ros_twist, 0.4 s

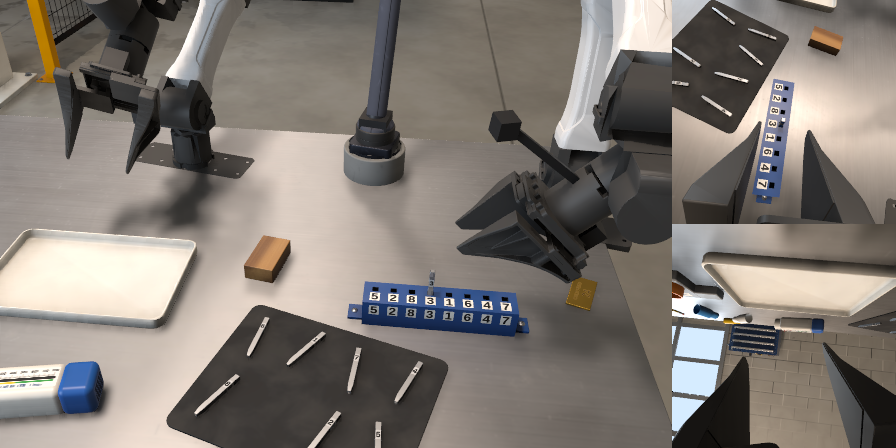R 285 -305 125, 82 7 -57, -26 93 -27, 75. L 315 185 131, 13 -68 -72, -98 -18 0, 45. Camera 925 223 561, -78 -24 -58, -30 95 1

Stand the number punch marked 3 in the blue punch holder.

right_twist: {linear: {x: 0.000, y: 0.000, z: 0.000}, angular: {x: 0.00, y: 0.00, z: 0.00}}
right_gripper: {position: 0.075}
left_twist: {linear: {x: -0.004, y: 0.004, z: 0.007}, angular: {x: 0.00, y: 0.01, z: 0.00}}
left_gripper: {position: 0.045}
